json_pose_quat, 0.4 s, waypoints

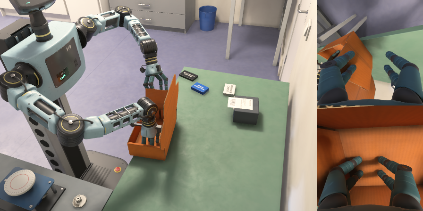R 503 -46 818, 0 0 -100, -9 100 0, 34, tips 19 -25 131, 19 25 131, -19 25 131, -19 -25 131. L 437 216 914, 33 -41 -85, 38 88 -28, 67, tips 18 42 131, 19 -42 131, -19 -42 131, -19 42 131. Base. Camera 896 -790 1770, -31 69 -65, 93 36 -7
{"right": {"position": [0.503, -0.046, 0.818], "rotation": [0.001, 0.045, -0.999, 0.000], "gripper": 0.034, "thumb": [0.019, -0.025, 0.131], "index": [0.019, 0.025, 0.131], "middle": [-0.019, 0.025, 0.131], "ring": [-0.019, -0.025, 0.131]}, "left": {"position": [0.437, 0.216, 0.914], "rotation": [0.203, 0.160, 0.948, -0.184], "gripper": 0.067, "thumb": [0.018, 0.042, 0.131], "index": [0.019, -0.042, 0.131], "middle": [-0.019, -0.042, 0.131], "ring": [-0.019, 0.042, 0.131]}, "base": [0.000, 0.000, 0.000]}

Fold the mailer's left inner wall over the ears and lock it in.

{"right": {"position": [0.503, -0.047, 0.807], "rotation": [0.000, 0.045, -0.999, 0.000], "thumb": [0.018, -0.024, 0.132], "index": [0.019, 0.026, 0.132], "middle": [-0.019, 0.026, 0.132], "ring": [-0.019, -0.025, 0.132]}, "left": {"position": [0.477, 0.150, 0.920], "rotation": [0.162, 0.035, 0.975, -0.145], "gripper": 0.068}}
